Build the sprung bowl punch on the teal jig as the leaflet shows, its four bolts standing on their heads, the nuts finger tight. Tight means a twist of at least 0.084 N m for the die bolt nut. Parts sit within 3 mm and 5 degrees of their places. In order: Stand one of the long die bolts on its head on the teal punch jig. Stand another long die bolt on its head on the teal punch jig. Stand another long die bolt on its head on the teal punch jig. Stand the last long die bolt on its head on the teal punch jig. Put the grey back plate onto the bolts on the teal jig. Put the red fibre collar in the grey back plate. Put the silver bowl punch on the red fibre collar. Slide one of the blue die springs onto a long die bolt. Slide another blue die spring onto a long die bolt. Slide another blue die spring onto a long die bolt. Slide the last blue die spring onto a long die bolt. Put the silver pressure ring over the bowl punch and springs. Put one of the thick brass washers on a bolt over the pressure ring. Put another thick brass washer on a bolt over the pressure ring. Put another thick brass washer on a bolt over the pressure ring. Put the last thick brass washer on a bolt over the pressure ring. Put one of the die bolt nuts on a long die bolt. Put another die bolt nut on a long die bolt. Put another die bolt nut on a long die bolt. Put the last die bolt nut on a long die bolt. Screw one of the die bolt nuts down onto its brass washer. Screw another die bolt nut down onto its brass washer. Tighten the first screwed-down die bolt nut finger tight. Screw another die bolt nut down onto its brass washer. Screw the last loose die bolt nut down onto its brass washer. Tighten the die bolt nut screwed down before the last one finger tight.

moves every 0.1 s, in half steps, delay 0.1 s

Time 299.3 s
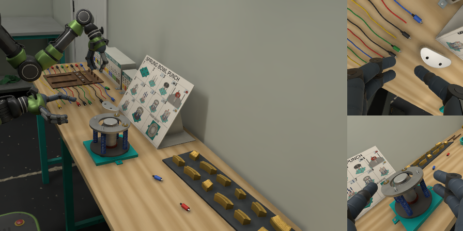C526 R414648551600507494492533406086t500448646i512551646m488551647e353631453 L417647669499600500589501455028t500523645i512478646m488479646e344645642

L445526627500458500500
L447530627502458502500
L446532625502458502500
L448534625502458500500
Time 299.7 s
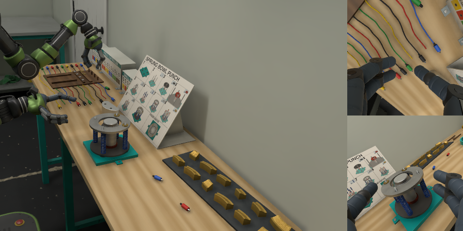C526 R414648551600507494492533406086t500448646i512551646m488551647e353631453 L409652690499600500598501479028t500523645i512478646m488479646e338645649

L446538625502458500500
L446540623502458500500
L446544623502458500500
L448544621502460500500
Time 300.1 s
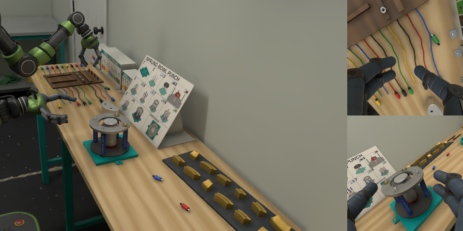C526 R414648551600507494492533406086t500448646i512551646m488551647e353631453 L400658712499600499600501504028t500523645i512478646m488479646e334644655

L450548620502460500500
L449550618502460500500
L449554618502460500500
L451556616502460500500
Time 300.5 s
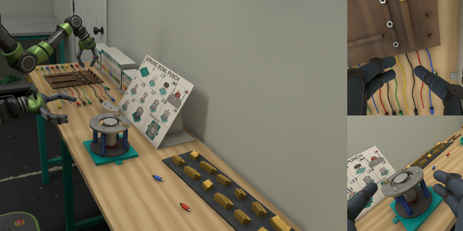C526 R414648551600507494492533406086t500448646i512551646m488551647e353631453 L391667733499600499596501528028t500523645i512478646m488479646e331642662

L452556612502462500500
L456558601502466500500
L466556575502474500500
L480548548502484500500
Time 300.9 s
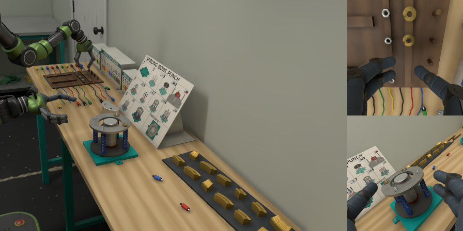C526 R414648551600507494493533406086t500448646i512551646m488551647e353631453 L384677752499600499588502548028t500523645i512478646m488479646e330637669

L492532522502492500500
hold
hold
hold
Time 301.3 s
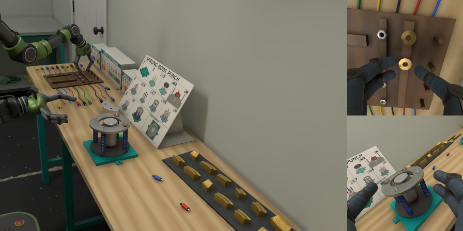C526 R414648551600507494492533406086t500448646i512551646m488551647e353631453 L382682756499600499585501553028t500523645i512478646m488479646e329637670

hold
hold
L499498496
L501498496
hold
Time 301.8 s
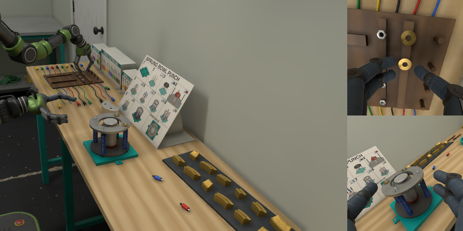C526 R414648551600507494492533406086t500448646i512551646m488551647e353631453 L382683756499600499585501553028t500523645i512478646m488479646e329637670

hold
hold
L500512498
L500526498
L499534496
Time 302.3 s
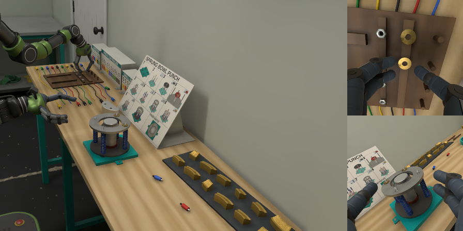C526 R414648551600507494492533406086t500448646i512551646m488551647e353631453 L382684756499600499585501553028t500523645i512478646m488479646e329637670

L498530498
L498518498
L498508498
hold
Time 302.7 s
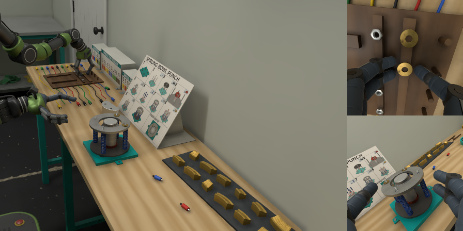C526 R414648551600507494492533406086t500448646i512551646m488551647e353631453 L382688756499600500585501553027t500522645i512478646m488479646e329637670

Lt500501501
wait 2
Lt500496500i500504500m500504500
L498502498498498502500
Lt500496500i500504500m500504500
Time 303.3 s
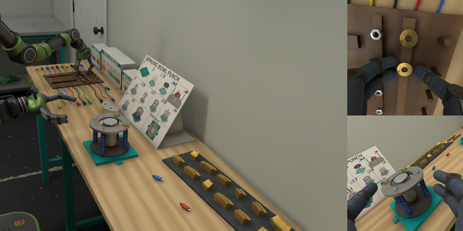C526 R414648551600507494492533406086t500448646i512551646m488551647e353631453 L382688756499600500585500553025t500521645i512479646m488480646e329637670

Lt500496500i500504500m500504500
Lt500498500i500501500m500501500
Lt500495498i500503499m500504499
Lt500492497i500505498m500506498
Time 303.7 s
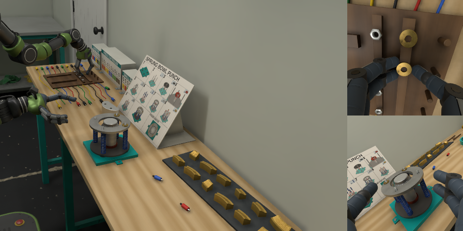C526 R414648551600507494492533406086t500448646i512551646m488551647e353631453 L382688756499600499585501553019t500519645i512482646m488483646e329637670

hold
Li500505498
hold
Li500505499
hold
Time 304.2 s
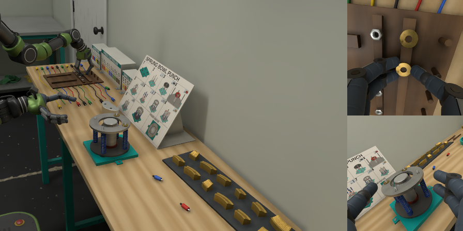C526 R414648551600507494492533406086t500448646i512551646m488551647e353631453 L382688756499600499585502553016t500517644i512483646m488484646e329637670

hold
L500476498
L501452492500502500500
L510428464500512500500
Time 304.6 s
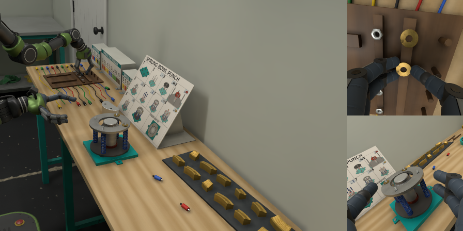C526 R414648551600507494492533406086t500448646i512551646m488551647e353631453 L382685756498600499585502553016t500516644i512483646m488484646e330637670

L518422430500522500500
L527426400500530500500
L533434385500536500500
L536440376500538500500
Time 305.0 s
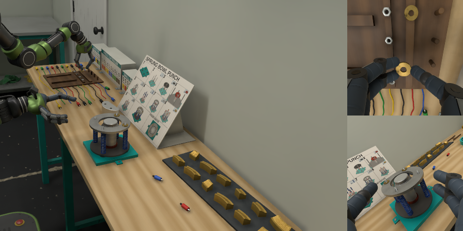C526 R414648551600507494492533406086t500448646i512551646m488551647e353631453 L386673742498600500592501540016t500516644i512483646m488484646e330641663

L535446374498540500500
L535448374498540500500
L537450372498540500500
L537452372498540500500
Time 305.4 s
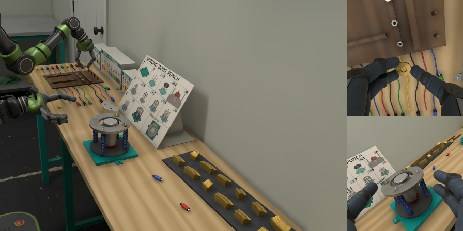C526 R414648551600507494492533406086t500448646i512551646m488551647e353631453 L393664721498600501598501518016t500516644i512483646m488484646e330646654

L536454370498540500500t500495499i500506498m500506498
L536458370498540500500
L538458370498540500500
L538462370498542500500
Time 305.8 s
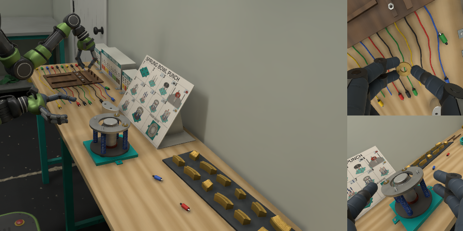C526 R414648551600507494492533406086t500448646i512551646m488551647e353631453 L399657699498600501600502494016t500517645i512484646m488485646e332648647

L538462368498542500500
L536464368498542500500
L536466368498540500500
L536470368498540498500
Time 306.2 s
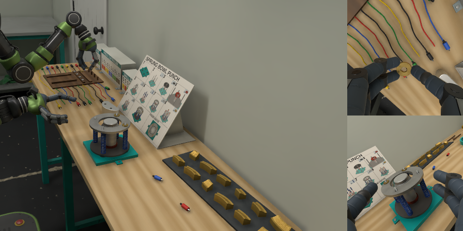C526 R414648551600507494492533406086t500448646i512551646m488551647e353631453 L406651676498600501595502470016t500517645i512484646m488485646e336649641

L538474368498540498500
L538476368498542500500
L538476368498542500500
L538478368498542500500
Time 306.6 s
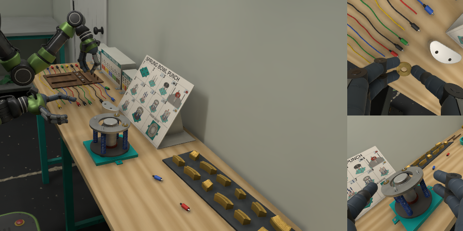C526 R414648551600507494492533406086t500448646i512551646m488551647e353631453 L413646654499600501585502448016t500517645i512484646m488485646e341648635

L538480368498542500500
L538484368498542500500
L536486368498542500500
L536488368498542498500
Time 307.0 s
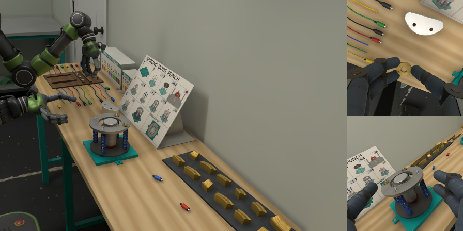C526 R414648551600507494492533406086t500448646i512551646m488551647e353631453 L419644631498600501570502428016t500517645i512484646m488485646e347647628

L536490368498542498500
L538494368498542498500
L538496366500542500500
L538498366500542500500
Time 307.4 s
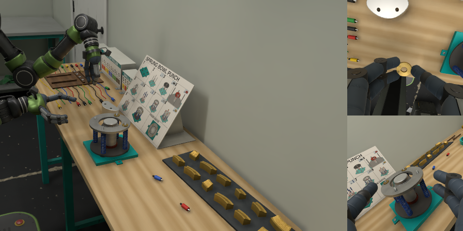C526 R414648551600507494492533406086t500448646i512551646m488551647e353631453 L426643608499600502550502413016t500517645i512484646m488485646e353644619

L536500366498542498500
L536502368498542498500t500493498i500506498m500505499
L536506368498542498500
L536508368498540498500
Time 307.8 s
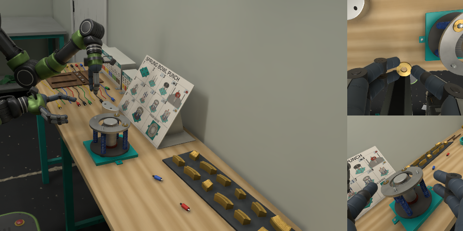C526 R414648551600507494492533406086t500448646i512551646m488551647e353631453 L433643585499600502527502404015t500517645i512484646m488485646e360639610

L536510368498540500500
L536514368500540500500
L536516370500542498500
L535520374500540498500
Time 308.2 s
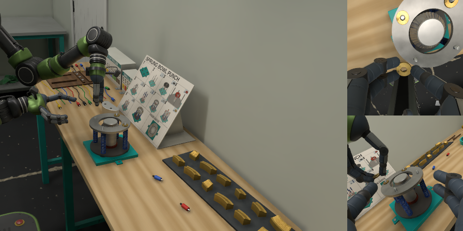C526 R414648551600507494492533406086t500448646i512551646m488551647e353631453 L440646562499600502503502400015t500517645i512484646m488485646e367631599

L533522383498538498500
L524522405498530498500
L516520430498522498500
L510512462498512498500
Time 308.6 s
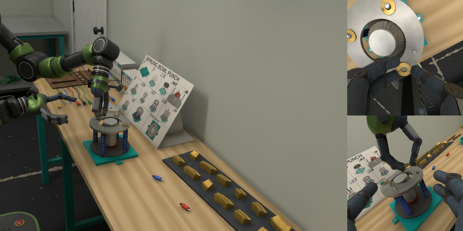C526 R414648550600507494492533406086t500448646i512551646m488551647e353631453 L445650544500600502483502401015t500517645i512484646m488485646e372623590

hold
hold
L496498501
hold
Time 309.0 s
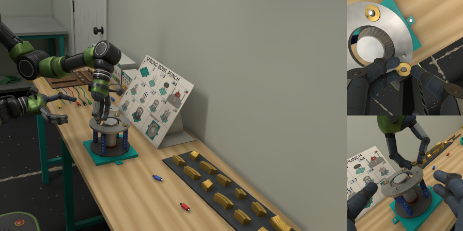C526 R414648551600507494492533406086t500448646i512551646m488551647e354631453 L445650542500600501481501402015t500517645i512484646m488485646e372622589

hold
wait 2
L496498503
hold
hold
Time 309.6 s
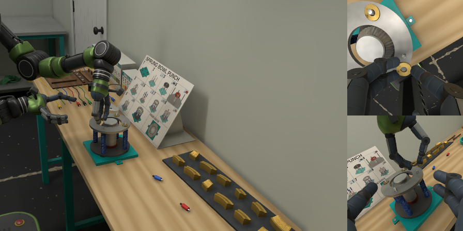C526 R414648551600507494492533406086t500448646i512551646m488551647e353631453 L445650542500600501481501402015t500517645i512484646m488485646e372622589

L496498503
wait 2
L504514501
L510530500
L510538500
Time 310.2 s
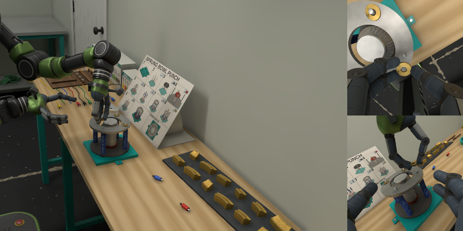C526 R414648551600507494492533406086t500448646i512551646m488551647e353631453 L446652543500600501481501402015t500517645i512484646m488485646e372622590

L506534501
L502526502
L498518500
hold
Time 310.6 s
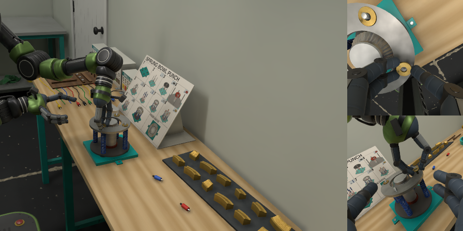C526 R414648551600507494492533406086t500448646i512551646m488551647e353631453 L447657543500600501481501402015t500517645i512484646m488485646e372622590

hold
hold
Lt500497499i500503499m500503499
Lt500499500i500501500m500500501
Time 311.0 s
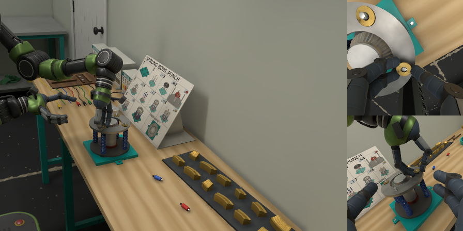C526 R414648551600507494492533406086t500448646i512551646m488551647e353631453 L447658543500600501481501402015t500517645i512484646m488485646e372622590

Lt500501500i500498500m500498500
Lt500503500i500497500m500497500
Lt500504500i500496500m500495500
Lt500505500i500494501m500492501
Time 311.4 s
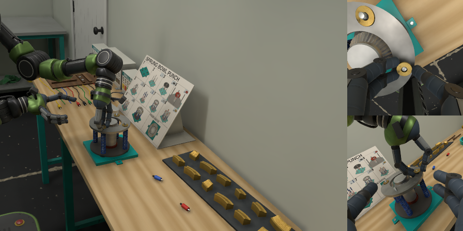C526 R414648551600507494492533406086t500448646i512551646m488551647e353631453 L447658542500600501481501402019t500520645i512483646m488484646e372622590

Li500492501m500491501
Li500492501m500491501
Li500493501m500493501
Lt500501500i500499500m500494501
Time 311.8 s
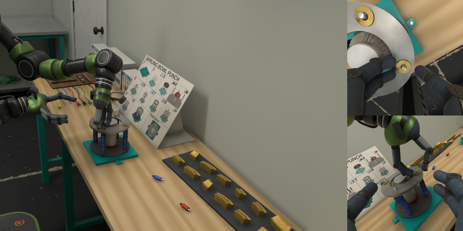C526 R414648551600507494492533406086t500448646i512551646m488551647e353631453 L447658542500600501481501402030t500524645i512475646m488478646e372622590

Li500502500
hold
Lm500495502
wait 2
L497478505t500499500i500501500m500499501
L496454513500498500500t500495499i500503499m500502500
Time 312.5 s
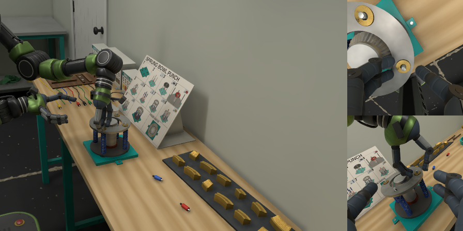C526 R414648551600507494492533406086t500448646i512551646m488551647e353631453 L447658543500600501481501402032t500525645i512476646m488475647e372622590

L491434544500486500500t500492498i500506499m500506499
L482434582500472500500t500491498i500507499m500508498
L477446616500462502500t500503501i500499501m500501500
L476458632502458502500
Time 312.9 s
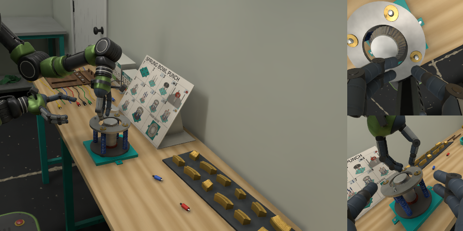C526 R414648551600507494492533406086t500448646i512551646m488551647e354631453 L445647554500600501494501400019t500517644i512482646m488481646e371626595

L479468638502456502500
L479474638502456502500
L477480638502456502500
L475484640502458502500
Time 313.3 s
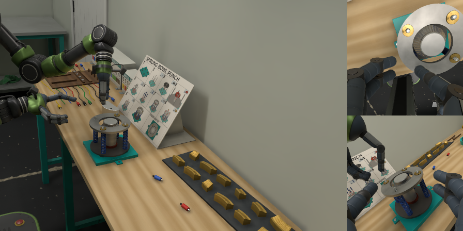C526 R414648551600507494492533406086t500448646i512551646m488551647e353631453 L442642577499600501520502402028t500523646i512478647m488478646e367632606

L473486641502458502500
L473488641502458502500
L471492639500460502500
L469494639500460502500
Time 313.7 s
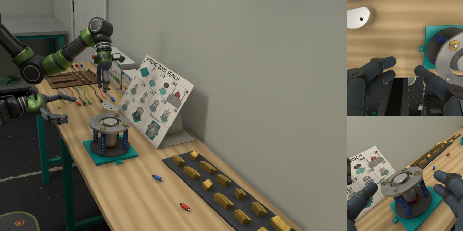C526 R414648551600507494492533406086t500448646i512551646m488551647e353631453 L438640601498600501543502410028t500523646i512478647m488478646e363636616

L467498640500460502500
L465498640502460502500
L463502638502460502500
L461504639502460502500
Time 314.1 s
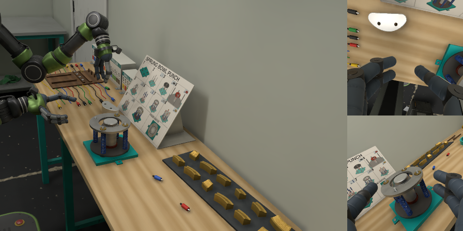C526 R414648551600507494492533406086t500448646i512551646m488551647e353631453 L433640625496600501563503423028t500523646i512478647m488478646e359639626

L461506637502462500500
L459510637502462500500
L458510635502462500500
L456512635502462500500
